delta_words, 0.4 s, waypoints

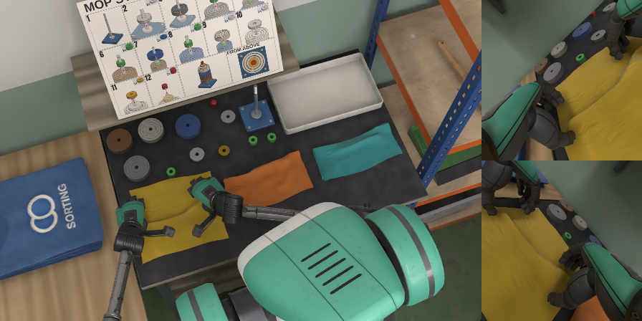R -172 1689 626, -7 99 8, -65 -11 76, 59, tips 15 10 125, 21 84 125, 4 84 125, -12 84 122, -28 87 110. L -345 1690 578, -2 99 11, 18 11 -98, 57, tips 15 -12 124, 21 -84 125, 4 -84 125, -13 -85 121, -27 -87 110. Base. Camera 1709, -4 91 41, 100 4 0

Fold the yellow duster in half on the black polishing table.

R down 2 tipright 1 close 10t500505500i500495500m500495500r500495500l501496500 L left 1 down 2 away 1 tipnear 1 tipright 1 close 7t500499500i500506500m500505500r500505500l500504500 B500500500
